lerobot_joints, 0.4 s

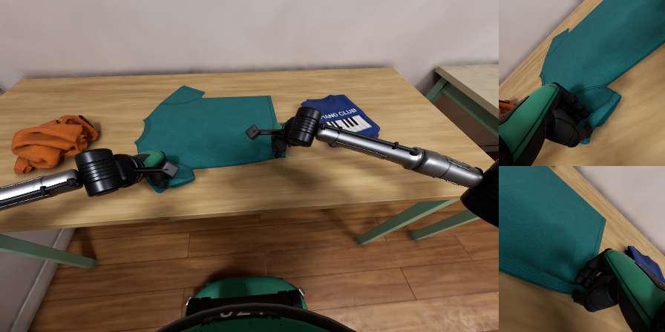R joints 65 47 -74 113 31 -74 68, 520 -123 16, 1 0 -100, 100 0 1, 11, tips 15 33 124, 21 58 126, 4 59 125, -12 59 122, -28 60 109. L joints 68 73 -84 133 31 -64 74, 433 207 16, 1 0 -100, -100 0 -1, 12, tips 15 -31 124, 21 -57 126, 4 -59 125, -12 -59 122, -28 -60 109. Torso joints 222. Base. Camera 143 -6 462, 59 -5 -81, -7 -100 1
{"right_j1.pos": 64.6, "right_j2.pos": 47.0, "right_j3.pos": -73.6, "right_j4.pos": 112.9, "right_j5.pos": 31.4, "right_j6.pos": -74.2, "right_j7.pos": 67.5, "right_grip.pos": 12, "right_thumb_x.pos": 15.3, "right_thumb_y.pos": 32.7, "right_thumb_z.pos": 124.4, "right_index_x.pos": 20.7, "right_index_y.pos": 58.3, "right_index_z.pos": 125.8, "right_middle_x.pos": 4.1, "right_middle_y.pos": 59.2, "right_middle_z.pos": 125.4, "right_ring_x.pos": -12.4, "right_ring_y.pos": 58.8, "right_ring_z.pos": 121.8, "right_little_x.pos": -28.1, "right_little_y.pos": 60.3, "right_little_z.pos": 109.1, "left_j1.pos": 68.2, "left_j2.pos": 73.0, "left_j3.pos": -84.2, "left_j4.pos": 133.1, "left_j5.pos": 31.1, "left_j6.pos": -64.5, "left_j7.pos": 73.6, "left_grip.pos": 13, "left_thumb_x.pos": 14.7, "left_thumb_y.pos": -30.7, "left_thumb_z.pos": 124.4, "left_index_x.pos": 20.8, "left_index_y.pos": -57.0, "left_index_z.pos": 126.0, "left_middle_x.pos": 4.2, "left_middle_y.pos": -59.0, "left_middle_z.pos": 125.2, "left_ring_x.pos": -12.3, "left_ring_y.pos": -59.0, "left_ring_z.pos": 121.8, "left_little_x.pos": -27.8, "left_little_y.pos": -60.2, "left_little_z.pos": 109.2, "t1.pos": 221.6, "forward.pos": 0.0, "left.pos": 0.0, "turn_left.pos": 0.0}

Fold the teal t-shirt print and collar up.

{"right_j1.pos": 64.7, "right_j2.pos": 46.4, "right_j3.pos": -73.7, "right_j4.pos": 111.6, "right_j5.pos": 32.0, "right_j6.pos": -73.9, "right_j7.pos": 66.9, "right_grip.pos": 0, "right_thumb_x.pos": 15.3, "right_thumb_y.pos": 40.9, "right_thumb_z.pos": 124.7, "right_index_x.pos": 20.8, "right_index_y.pos": 48.1, "right_index_z.pos": 125.0, "right_middle_x.pos": 4.1, "right_middle_y.pos": 51.3, "right_middle_z.pos": 125.5, "right_ring_x.pos": -12.4, "right_ring_y.pos": 49.6, "right_ring_z.pos": 121.9, "right_little_x.pos": -27.4, "right_little_y.pos": 52.2, "right_little_z.pos": 109.2, "left_j1.pos": 68.2, "left_j2.pos": 72.2, "left_j3.pos": -84.1, "left_j4.pos": 131.8, "left_j5.pos": 31.6, "left_j6.pos": -64.3, "left_j7.pos": 73.0, "left_grip.pos": 0, "left_thumb_x.pos": 15.4, "left_thumb_y.pos": -38.9, "left_thumb_z.pos": 124.5, "left_index_x.pos": 20.9, "left_index_y.pos": -47.9, "left_index_z.pos": 124.6, "left_middle_x.pos": 4.2, "left_middle_y.pos": -50.7, "left_middle_z.pos": 125.2, "left_ring_x.pos": -12.4, "left_ring_y.pos": -50.9, "left_ring_z.pos": 121.8, "left_little_x.pos": -28.0, "left_little_y.pos": -52.0, "left_little_z.pos": 109.3, "t1.pos": 221.2, "forward.pos": -0.1, "left.pos": -0.1, "turn_left.pos": 0.0}
